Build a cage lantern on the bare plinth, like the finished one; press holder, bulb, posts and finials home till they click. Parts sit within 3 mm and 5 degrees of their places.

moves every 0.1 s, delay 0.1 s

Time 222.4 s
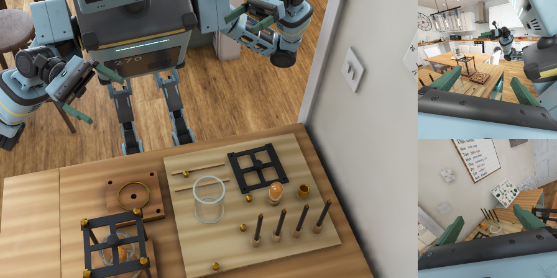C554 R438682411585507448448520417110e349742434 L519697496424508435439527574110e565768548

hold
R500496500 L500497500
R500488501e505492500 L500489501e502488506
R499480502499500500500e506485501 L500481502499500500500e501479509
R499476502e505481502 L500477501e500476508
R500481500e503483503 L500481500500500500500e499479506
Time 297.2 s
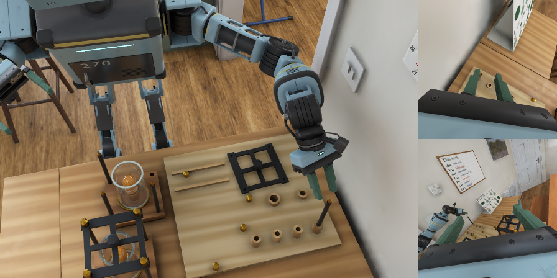C554 R402671394578507437438520425110e319734430 L572730376533578447415500448034e547712478

L506499498
hold
hold
hold
hold
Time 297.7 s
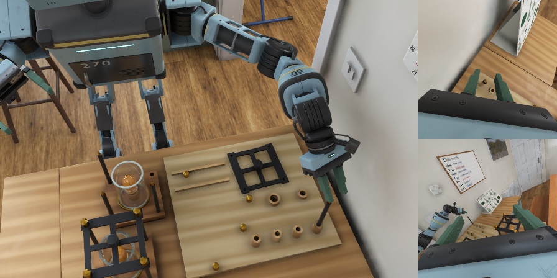C554 R402671394578507437438520425110e319734430 L577729375534578447417499445034e546711477

L499510500
L499519500501500500500
L500526500
L500527500
L499529500
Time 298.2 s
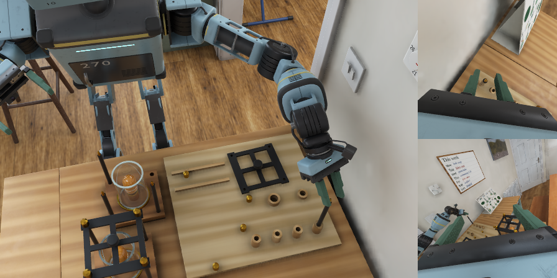C554 R402672394578507437438520425110e319734430 L576736375534578448417500445034e547714477

L499526500500500500490
L499521500
L500516500
L500509500
hold
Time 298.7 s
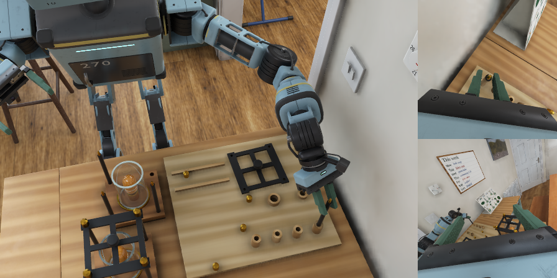C554 R402671394578507437438520425110e319734430 L576749375535578448417500445024e547719479

hold
L500500500500500500476
hold
hold
hold
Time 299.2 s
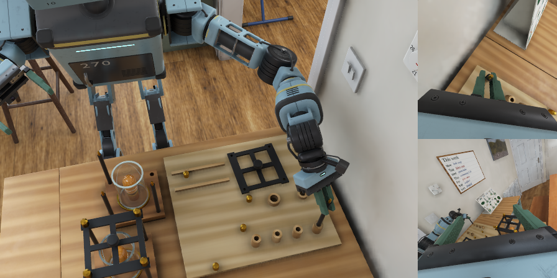C554 R402671394578507437438520425110e319734430 L576749375535578448417500445011e547720479

hold
hold
L500492500
L500483500
L499473500
L497469501500501500500
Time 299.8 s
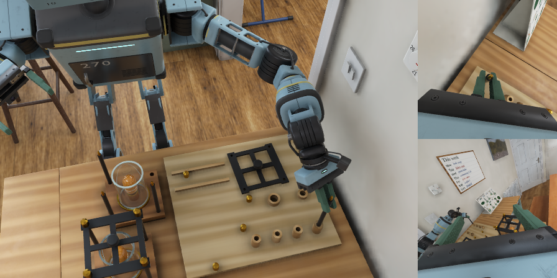C554 R402671394578507437438520425110e319734430 L576745375535578448417500445011e547718479

L489469504500502500500e503485502
L477475508500504500500
L463486514500507500500
L453495517500509500500
L448501519501510500500
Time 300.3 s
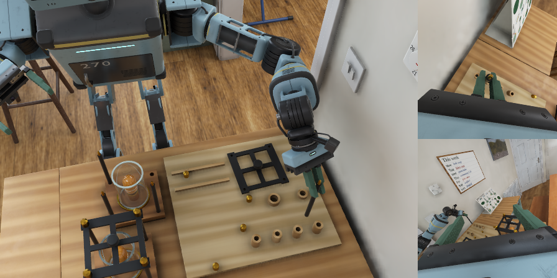C554 R402671394578507437438520425110e319734430 L564732379531578445412500452011e550713482

L447501519501511500500
L447501519500511501500
L447502519500510501500
L448503519501510500500
L447503519501510500500
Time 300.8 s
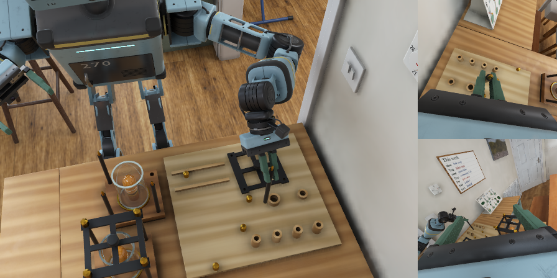C554 R402671394578507437438520425110e319734430 L536733389520578441405501469011e553716489

L447503519500510501500e500500500
L447503519500510501500
L448504519500510500500
L447505519500511500500
L447505519500511500500
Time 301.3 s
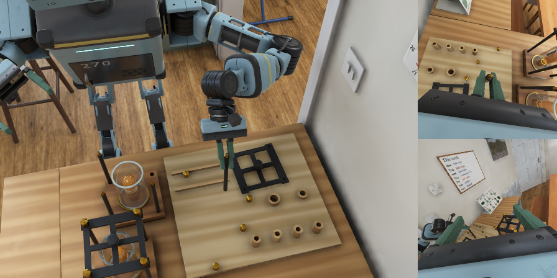C554 R402671394578507437438520425110e319734430 L508734399509578438401501487011e552717487

L448505519501510501500
L448506519501510501500e489501482
L448505519500510500500
L449505519500510500500
L449506519500510500500
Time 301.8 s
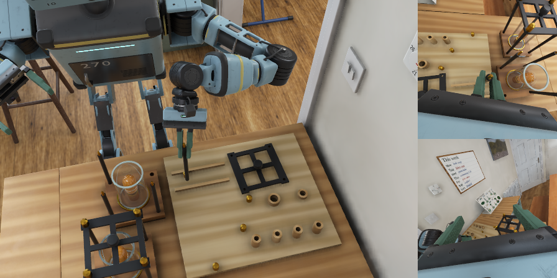C554 R402671394578507437438520425110e319734430 L479737409497578437400500506011e547718478

L450506519500510500500
L453505518500509500500
L463504514500507500500
L474503510500505500500e486499486
L487502505
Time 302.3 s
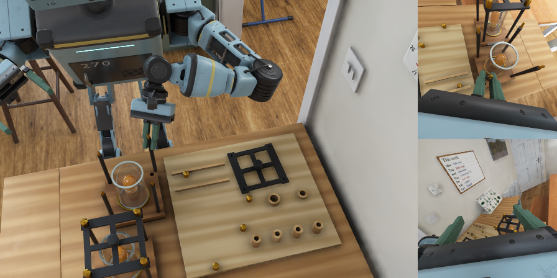C554 R402672394578507437438520425110e319734430 L456740417487578438402500521011e536721465

L495500502500501501500
hold
L501500500
hold
hold
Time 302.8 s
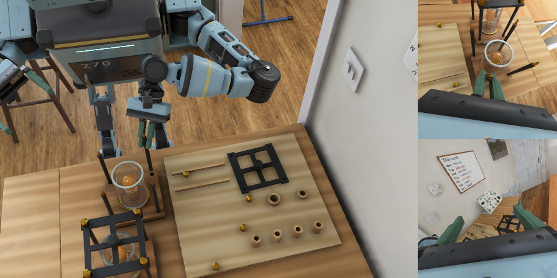C554 R402671394578507437438520425110e319734430 L454740418486578439403500522011e534720464

hold
L499507499501500499500
L499513498501500498500
L499514498
L500511499
L500509500
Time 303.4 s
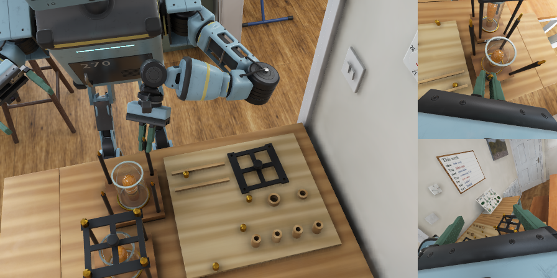C554 R402672394578507437438520425110e319734430 L453744418487578439403501522011e533723463

L500507500
L500505500
hold
hold
hold
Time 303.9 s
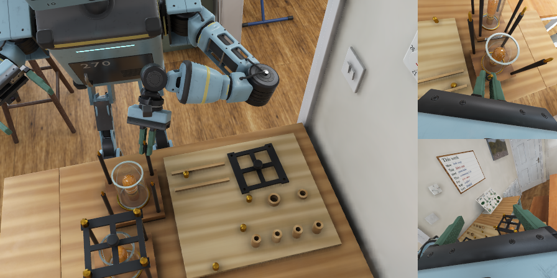C554 R402671394578507437438520425110e319734430 L453747417487578439403501522011e534725464

L500504500
L500509500
L500511500501500500500
L501511501502500500500
L501514501
L500517501504500499500
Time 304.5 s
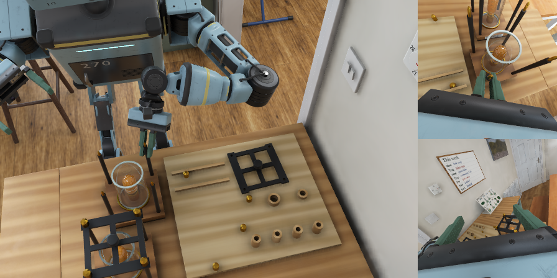C554 R402671395578507437438520425110e319734430 L453750417487578439403501522011e534726465

L500518501
hold
hold
L500512500503500499500
L500507500502500499500
L500502500
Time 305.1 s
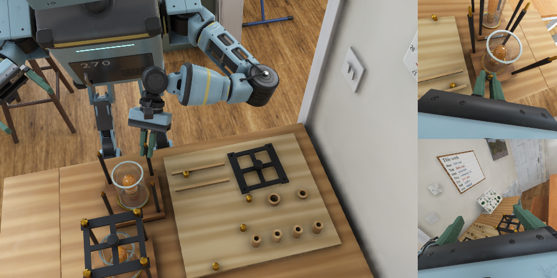C554 R402672395578507437438520425110e319734430 L453750418487578439402501522011e534727465

L500499500501500499500
L500498500
hold
hold
L500500500500500500500
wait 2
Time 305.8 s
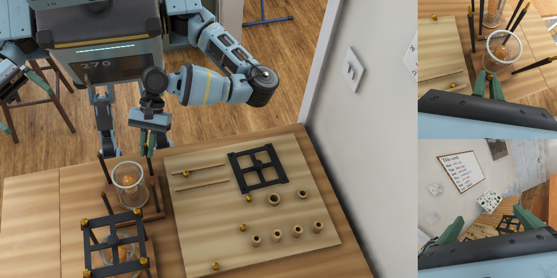C554 R402671394578507437438520425110e319733430 L453750417487578439403501522011e534727465

hold
L500500500500500500517
hold
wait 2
L500497500
L500488500
